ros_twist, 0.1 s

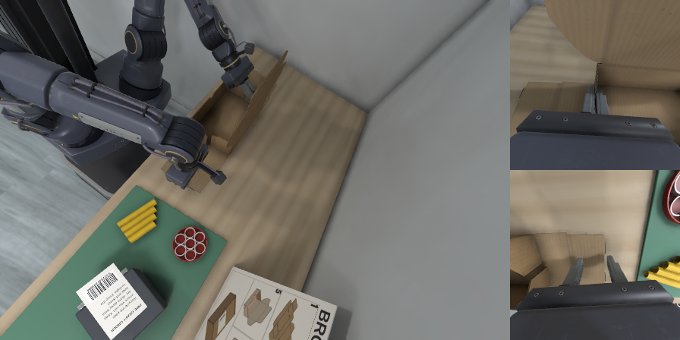R 516 -96 829, -2 10 -99, 15 -98 -10, 45. L 485 261 831, 78 8 -62, 10 -100 0, 2. Base. Camera 688 -296 1461, -6 47 -88, 80 55 24

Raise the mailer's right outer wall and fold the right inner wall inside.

right_twist: {linear: {x: -0.040, y: -0.030, z: 0.002}, angular: {x: 0.01, y: 0.01, z: -0.17}}
right_gripper: {position: 0.045}
left_twist: {linear: {x: 0.000, y: 0.000, z: 0.000}, angular: {x: 0.00, y: 0.00, z: 0.00}}
left_gripper: {position: 0.000}
cmd_vel: {linear: {x: 0.000, y: 0.000}, angular: {z: 0.00}}
